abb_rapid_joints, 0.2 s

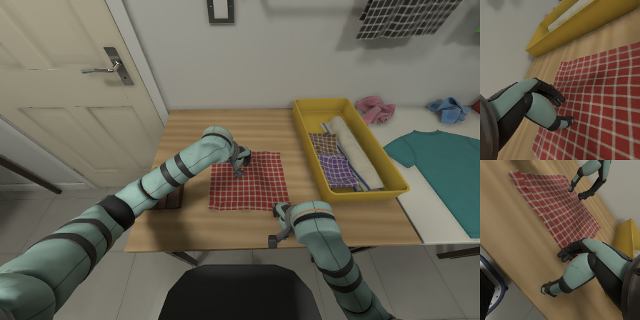R joints 4 13 -31 141 53 -141 81, 293 -120 21, -22 -3 -97, 96 14 -23, 58, tips 13 5 105, 18 75 105, 4 74 105. L joints 49 21 -43 101 62 -96 52, 483 -6 48, -5 4 -100, -77 63 6, 30, tips 13 -18 104, 18 -61 105, 3 -61 105. Torso joints 235. Base. Head 0 46. Camera 142 0 551, 59 0 -80, 0 -100 0
T_ROB_R: MoveAbsJ [4.2,12.8,-31.3,141.0,52.9,-141.3,81.2], vmax, fine, tool0;
T_ROB_R: g_MoveTo 57.5;
T_ROB_R: Set_thumb [12.6,4.5,105.0];
T_ROB_R: Set_index [17.7,75.0,105.1];
T_ROB_R: Set_middle [3.5,74.3,105.3];
T_ROB_L: MoveAbsJ [48.6,21.2,-42.7,101.3,61.6,-95.9,51.9], vmax, fine, tool0;
T_ROB_L: g_MoveTo 29.6;
T_ROB_L: Set_thumb [12.8,-18.3,104.3];
T_ROB_L: Set_index [17.8,-60.5,105.3];
T_ROB_L: Set_middle [3.4,-60.5,105.0];
Set_torso [235.1];
Set_base [0.0,0.0,0.0];
Set_head [-0.1,45.8];

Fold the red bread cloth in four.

T_ROB_R: MoveAbsJ [4.2,12.8,-31.4,141.0,52.9,-141.3,81.2], vmax, fine, tool0;
T_ROB_R: Set_thumb [12.7,4.2,105.0];
T_ROB_R: Set_index [17.7,74.3,104.8];
T_ROB_R: Set_middle [3.6,74.5,105.4];
T_ROB_L: MoveAbsJ [46.0,22.6,-42.2,106.9,61.5,-103.6,63.1], vmax, fine, tool0;
T_ROB_L: g_MoveTo 34.8;
T_ROB_L: Set_thumb [12.8,-14.7,104.3];
T_ROB_L: Set_index [17.8,-64.2,105.3];
T_ROB_L: Set_middle [3.4,-64.1,105.0];
Set_base [0.2,0.0,0.0];
